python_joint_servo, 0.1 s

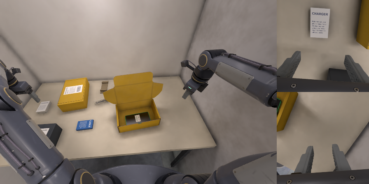R joints -5 8 0 96 -20 69 -34, 449 -252 201, 17 4 -98, 68 -73 9, 36. L joints 30 37 -20 44 -2 87 -38, 453 610 142, -1 -1 -100, 13 -99 1, 85. Torso joints 435. Base. Head 0 46. Camera 53 1 629, 69 0 -72, 0 -100 0
right.servo_j([-0.092, 0.141, -0.002, 1.669, -0.344, 1.200, -0.593])
right.gripper.move(0.036)
left.servo_j([0.528, 0.637, -0.356, 0.776, -0.031, 1.516, -0.666])
left.gripper.move(0.085)
torso.move(0.435)
base.move(0.000, 0.000, 0.000)
head.move(0.000, 0.804)

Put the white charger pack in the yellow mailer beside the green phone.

right.servo_j([-0.092, 0.140, -0.002, 1.669, -0.344, 1.202, -0.593])
left.servo_j([0.546, 0.663, -0.359, 0.724, -0.024, 1.533, -0.656])
